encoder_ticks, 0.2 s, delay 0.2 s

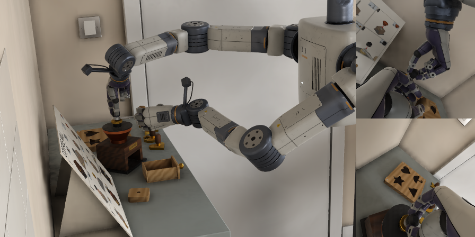R joints 93 34 -96 67 62 -106 118, 661 -340 189, 1 0 -100, 2 -100 0, 16, tips 15 29 124, 24 60 126, 6 60 125, -10 43 56, -22 42 51. L joints 53 -12 -78 72 -22 -41 157, 568 -336 181, 24 -96 -17, -97 -24 0, 12, tips 15 -33 124, 21 -60 126, 4 -60 125, -12 -61 122, -27 -63 109. Torso joints 680. Camera 842 1465 747, -20 -93 -31, -97 23 -6
3112,2429,958,2813,2752,839,3393,16,15,29,124,24,60,126,6,60,125,-10,43,56,-22,42,51,2650,1913,1163,2862,1794,1583,3829,12,15,-33,124,21,-60,126,4,-60,125,-12,-61,122,-27,-63,109,680

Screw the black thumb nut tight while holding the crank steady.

3129,2408,930,2777,2790,827,3424,1,19,46,119,21,50,122,6,53,122,-11,42,56,-21,41,52,2654,1914,1164,2867,1801,1579,3824,12,15,-33,124,21,-61,126,4,-60,125,-13,-61,122,-27,-63,109,677
